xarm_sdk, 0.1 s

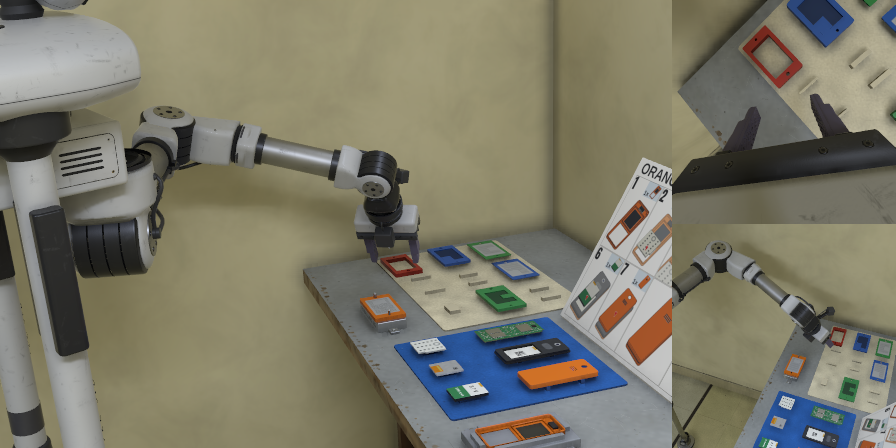R 833 178 66, 38 35 -86, 68 -74 0, 68. Base. Camera -155 -1206 703, 50 81 -32, 83 -55 -7
arm.set_servo_cartesian([832.9, 178.4, 66.2, 179.7, -31.0, 42.7])
arm.set_gripper_position(526)
base.move(0.0, 0.0, 0.0)

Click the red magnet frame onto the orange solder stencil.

arm.set_servo_cartesian([861.3, 205.7, 64.7, 179.9, -29.3, 58.5])
base.move(-0.1, 0.1, 0.0)
